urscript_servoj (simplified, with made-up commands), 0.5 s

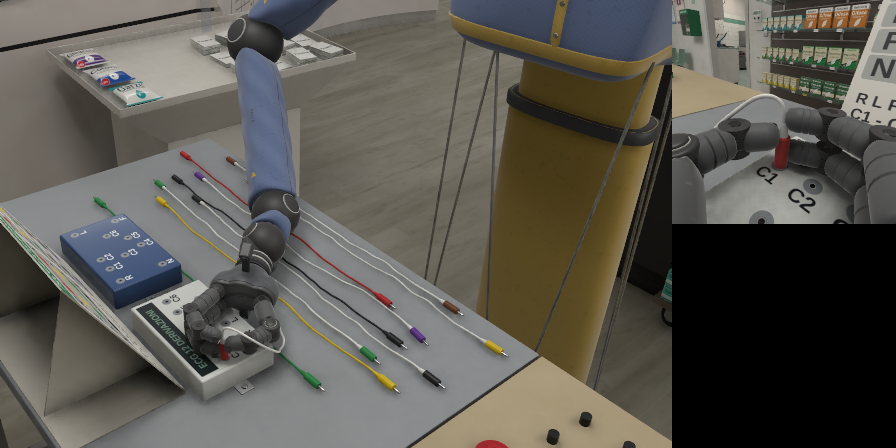R joints 29 38 -75 90 31 -1 137, 843 -66 71, 84 54 -3, 54 -84 -1, 3, tips 0 -14 157, 15 10 160, -15 12 160. Torso joints 926. Base. Camera 1382 606 836, -64 -55 -54, -67 75 3
servoj([0.5079, 0.6667, -1.3074, 1.5660, 0.5414, -0.0096, 2.3886])
rq_move(250)
set_thumb([0.000, -0.014, 0.157])
set_index([0.015, 0.010, 0.160])
set_middle([-0.015, 0.012, 0.160])
set_torso([0.926])
set_base([0.000, 0.000, 0.0000])

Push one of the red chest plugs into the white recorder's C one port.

servoj([0.5062, 0.6658, -1.3079, 1.5615, 0.5441, -0.0030, 2.3885])
rq_move(216)
set_thumb([0.000, -0.024, 0.159])
set_index([0.015, 0.022, 0.160])
set_middle([-0.015, 0.021, 0.160])
set_base([0.000, 0.000, -0.0003])
